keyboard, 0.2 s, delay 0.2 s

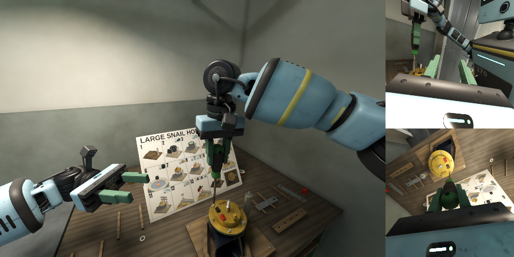R 67 207 323, 0 100 0, -97 0 -23, 32. L -124 222 236, 93 -20 -30, -30 0 -95, 46. Base. Camera 470, 0 34 94, 100 0 0

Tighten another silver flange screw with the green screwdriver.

R> x32
